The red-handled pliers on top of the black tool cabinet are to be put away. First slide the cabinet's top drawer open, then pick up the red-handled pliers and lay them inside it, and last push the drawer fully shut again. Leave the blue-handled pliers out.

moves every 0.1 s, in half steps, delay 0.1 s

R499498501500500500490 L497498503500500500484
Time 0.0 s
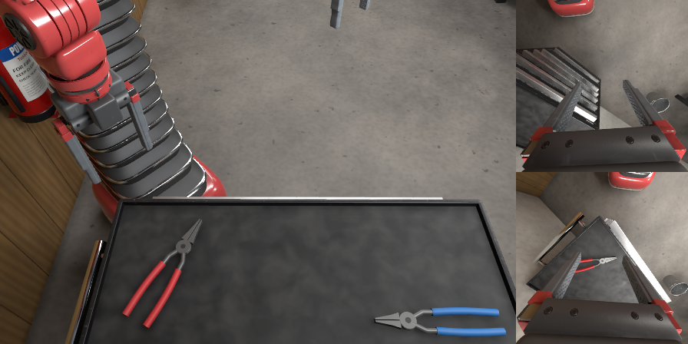C552 R444614347500600500573500568080e404552375 L542608430500600500573500568080e514546470

R501500499499504499500 L493508490496498504500
R505504490494510497500 L486524475487492509500
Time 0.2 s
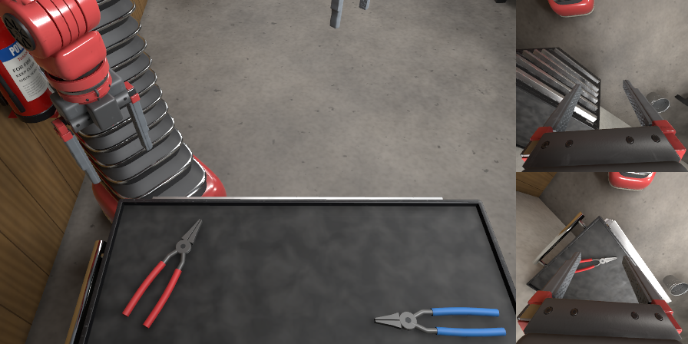C552 R444614347500600500574500568078e404552375 L542608430499600500573500568072e514546470

R512510478492518494500 L479548446475486517500
R522514467486528491500 L472570421463478525500
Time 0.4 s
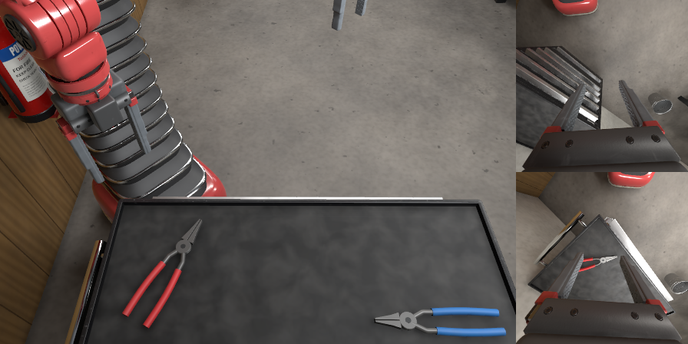C552 R445615345501600498576500565070e404552375 L541611427496600495571507570064e515550470

R529518458484536488500e507506502 L466584399453474532500e524598508
R537522448478542485500 L462592389447470534500
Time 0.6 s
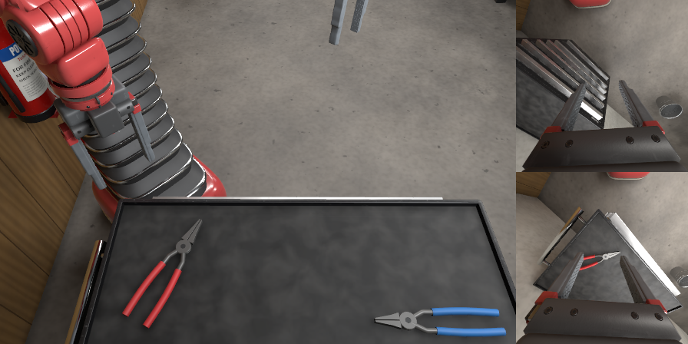C552 R447616343503600495580500560070e405552375 L539616421490599486567517573064e516553470

R535528447478546485500 L458592385442466531500
R537528445478548485500 L455594387439462531500
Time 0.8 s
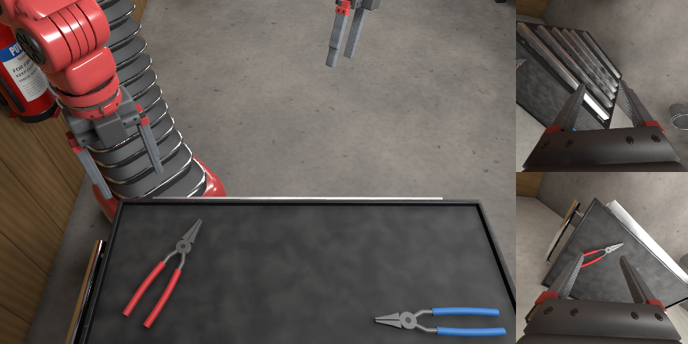C552 R450618338506599489587500550070e405553375 L536624412482594471558533574064e518561471

R531526453481544488500 L457580404444464524500
R519522467486534491500 L464556427455470516500
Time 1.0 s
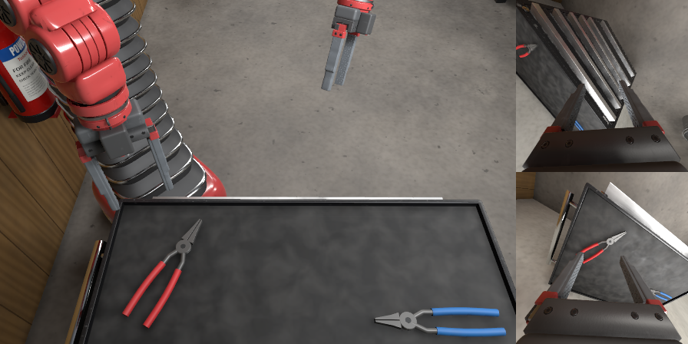C552 R453621334507598483593500537070e407554376 L532632402478586455547550573064e517574473

R512516478489526494500e524568500 L471538450467478508500e455586513
R507512483493522495500 L475528463473482506500e458562513
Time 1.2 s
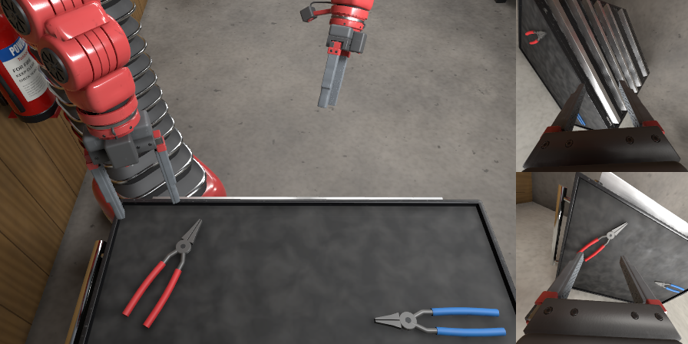C552 R455623331508597479596499528070e409554376 L529637396478579443538561570064e514586474

R505514485494522497500 L476524465474482504500e453560507
R501518483496524498500 L478524466476482503500e441572488
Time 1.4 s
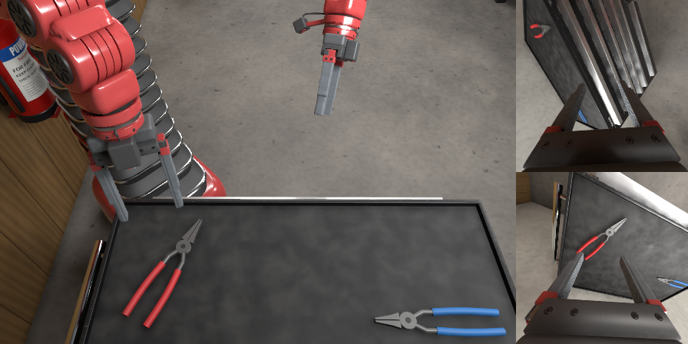C552 R456624330508597477597498524070e410558376 L528639393480575437534566567064e510591475

R505516488494520500500 L476522468477482502500e415584466
R505514490496518498500e523516501 L476524473477482502500e399590451
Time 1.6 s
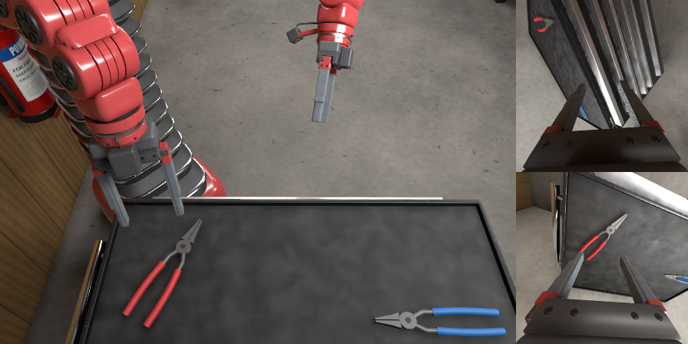C552 R456625328506597475599498517070e412562376 L526642390483570431530571564064e506596476

R505514490496518498500e524522500 L473528476479480503500e395584446
R503514489496520498500e527524500 L474532477480478502500e403572450
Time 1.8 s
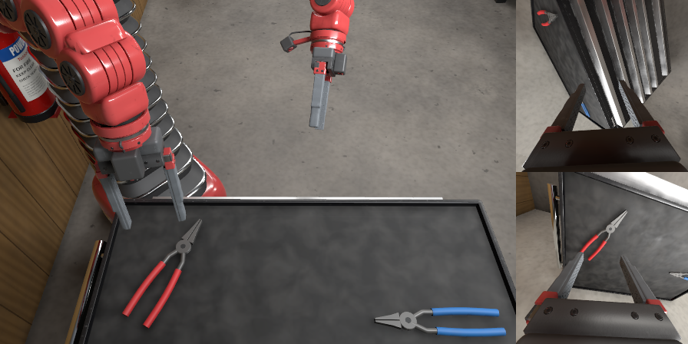C552 R457627327505596474599498512070e413563376 L524643388486565425527575560064e498604472

R502516490497520500500 L473532479480480502500e410562463
R505520490496524501500 L467534473476476500500
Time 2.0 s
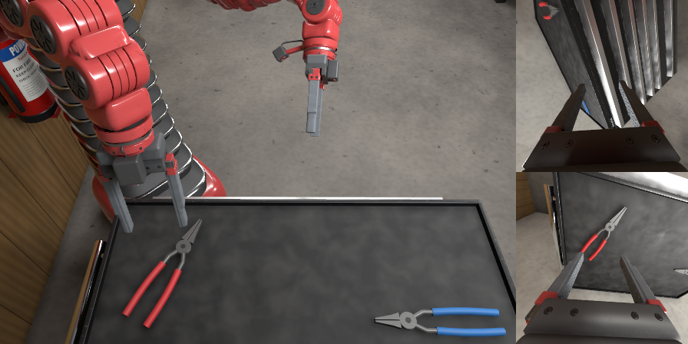C552 R457629326504596472600497505070e416566377 L522647385491559420521580557064e485612466

R505528488496534501500 L454542464465466500500
R502536485494544503500 L436554458456454499500e327602473
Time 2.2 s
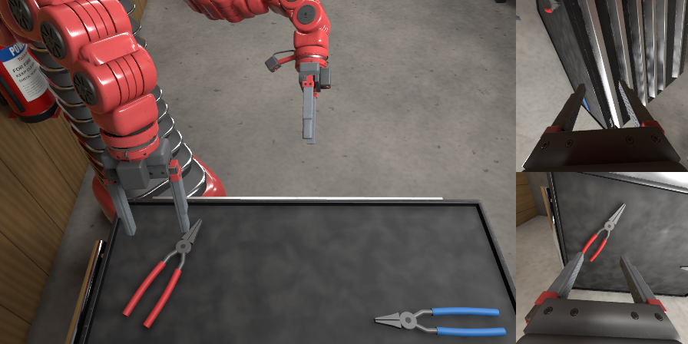C552 R458630325502596472600498500070e417567376 L520649384495555416518583553064e482615465

R501542486494550503500 L423564459449446500500
R498542489493552504500 L415566466448444499500
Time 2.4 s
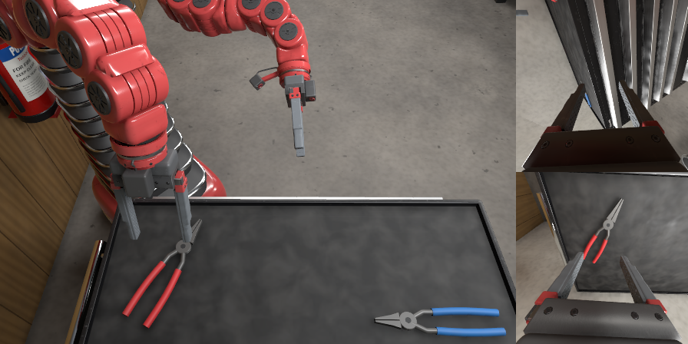C552 R458633324498596471599498487070e420568376 L515653380506543410511589544064e469621462

R496540496496548504500 L412564471443448500500
R496532498494542503500 L414562473445454501500e364574504
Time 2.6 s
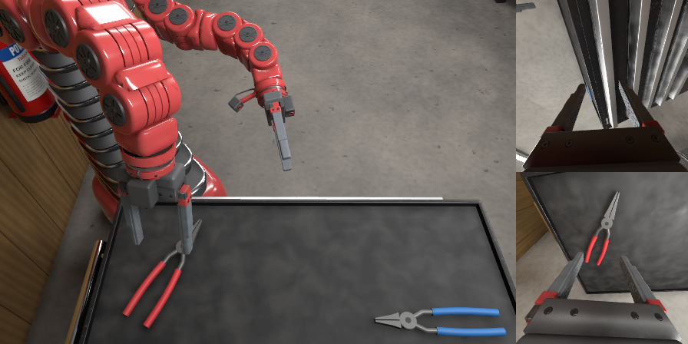C552 R458638323492595470596499472070e425568376 L508658377520529406506595531064e453630462

R496522498494530503500 L435552467455462503500
R496516501496520501500 L453538456464472502500
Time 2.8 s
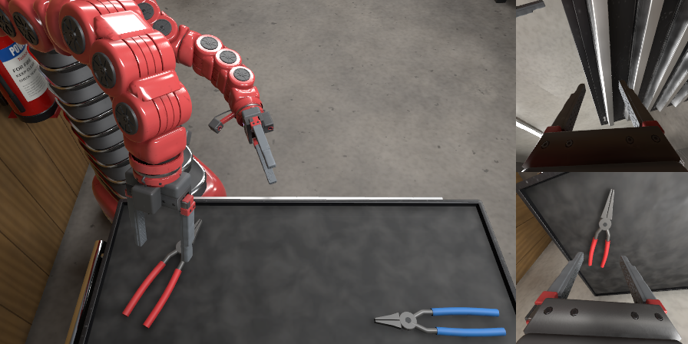C552 R458640322488595470592500461070e428569376 L501664374531514406503599516064e440637463

R497512503497514503500 L469526447474482501500
R497508503499510501500 L483522448483488502500
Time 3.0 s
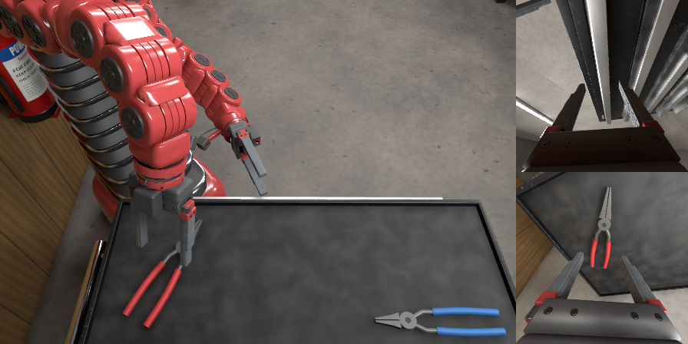C552 R457642322486594470590500456070e430571377 L497666370538505408501600506064e435641462

L496510447
L504504453
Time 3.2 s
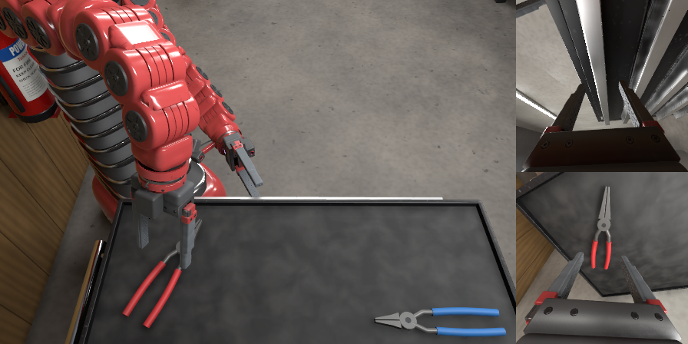C552 R457643322484594470589500454070e432571377 L495668365542501409500600501064e436643461

R497496503 L505504458
L504496469
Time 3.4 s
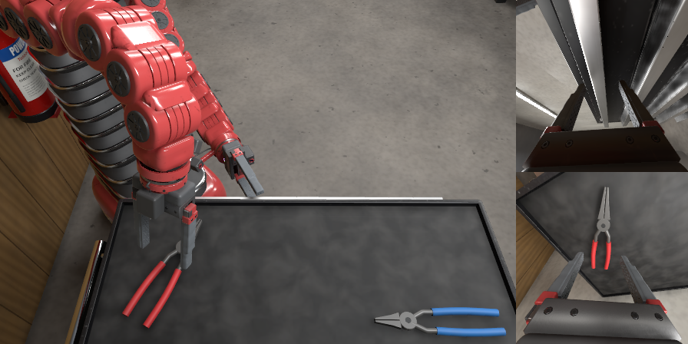C552 R457643322484594470588500453070e432571377 L496669361543500410500600500064e440644459

L505490482
hold
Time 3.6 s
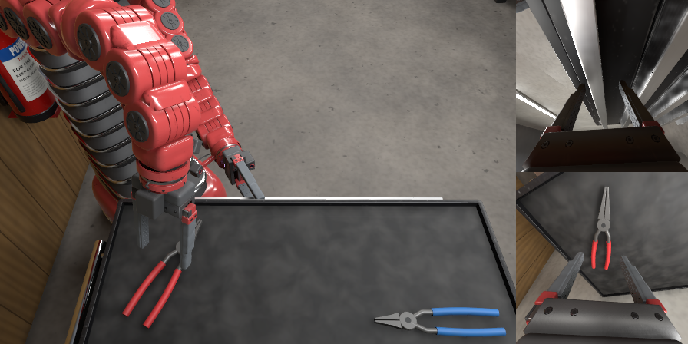C552 R457643322484594470588500453070e432571377 L496669358543500410499600500064e445644459

hold
hold
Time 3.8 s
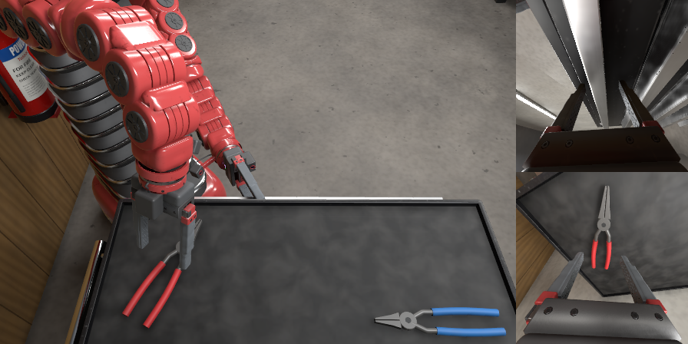C552 R457643322484594470588500453070e432571377 L496669357542500409500600500064e447644459

hold
L500496506
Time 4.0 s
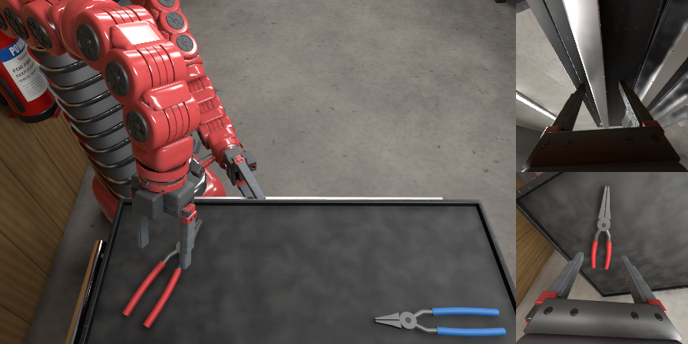C552 R457643322484594470588500453070e432571377 L497669358542500409500600500064e447644459

hold
R498496504
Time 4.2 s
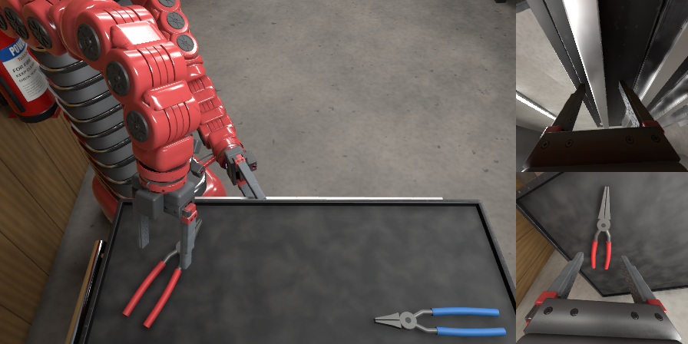C552 R457643322484594470588500453070e432571377 L497669358542500409500600500064e448645459

R497494506
hold
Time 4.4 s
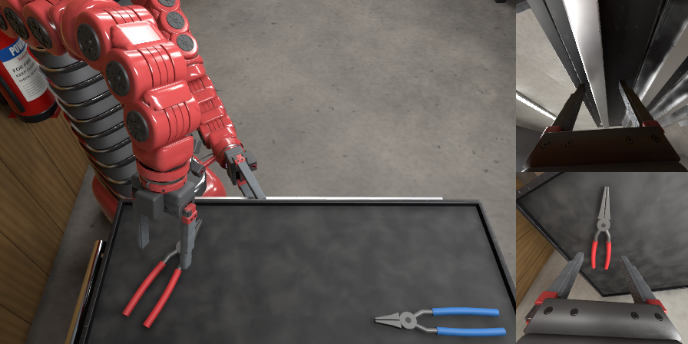C552 R457643322484594470588500453070e432571377 L497669358542500409500600500064e448644459

hold
hold
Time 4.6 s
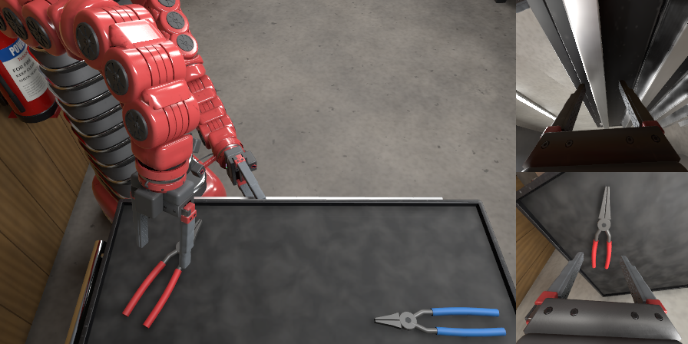C552 R457642322484594470588500453070e432571377 L497669358542500409500600500064e448644459

L498496504500500500460
L498496504500500500460
L498496504500500500460
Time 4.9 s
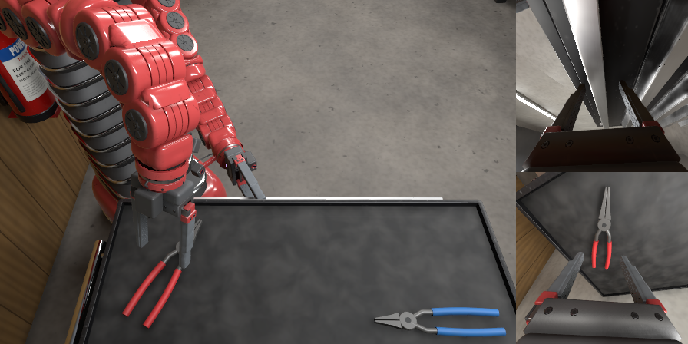C552 R457642322484594470588500453070e432571377 L497669358542500409500600500062e448644459

L498496504499500501460
L498496504500500500460
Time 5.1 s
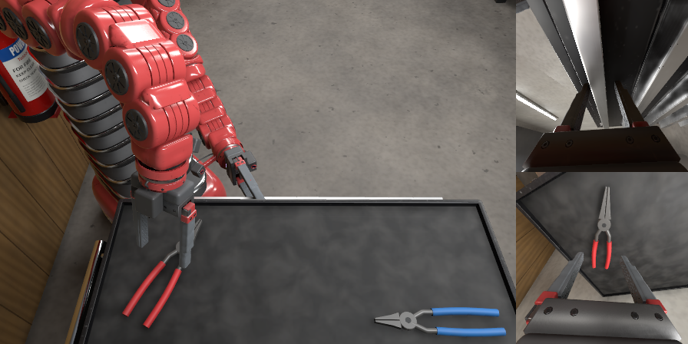C552 R457642322484594470588500453070e432571377 L497669358542500409500600500040e448644459

L500496506500500500467
hold
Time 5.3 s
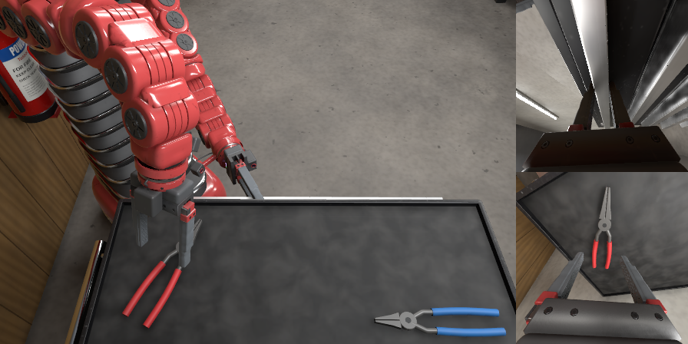C552 R457642323484594470588500453070e432571377 L497668358542500409500600499024e448644459

hold
L498508507
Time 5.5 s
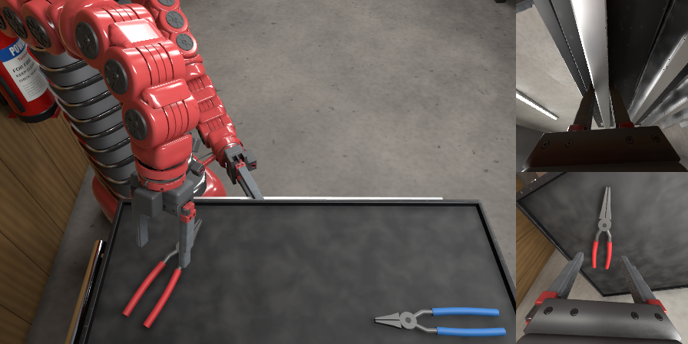C552 R457642322484594470588500453070e432571377 L497668358542500409500600499024e448644459

R500502503 L499510520e487502504
R499508501 L500508533e470498506
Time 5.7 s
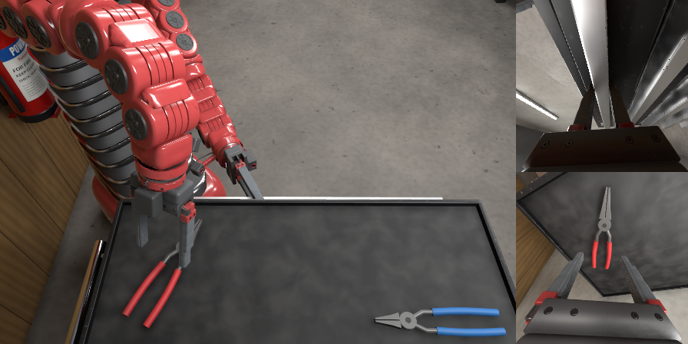C552 R457642322484594470588500453070e432571377 L497668358542499409500600499024e447644459

R497514500 L500508554e453502510
R497516500 L500506572
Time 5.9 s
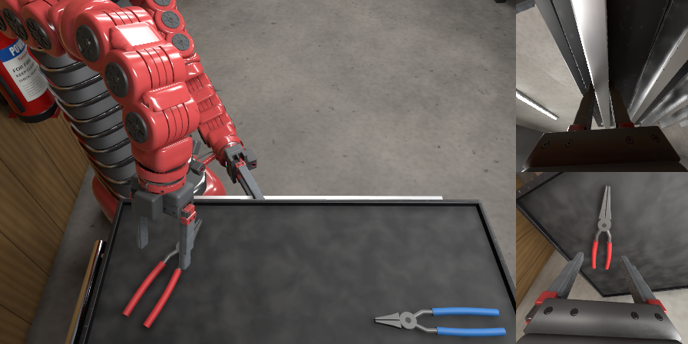C552 R457644322484594470588500453070e432572377 L497668359542500409500600500024e444643459

R497516503 L501504588
R498520504 L503504605
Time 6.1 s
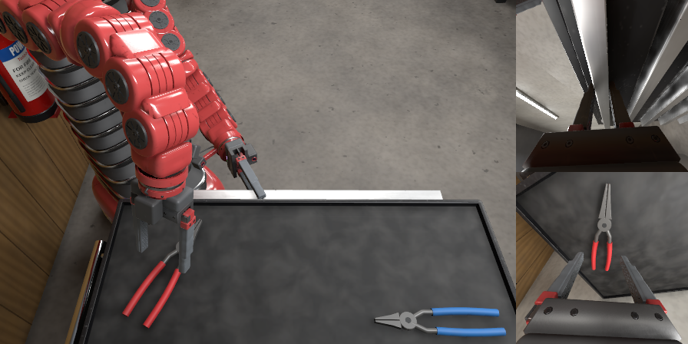C552 R457645321484594470588500453070e432572377 L497668364541500409500600500024e442643460

R499526501500498500500 L504502615
R496530498 L504502621
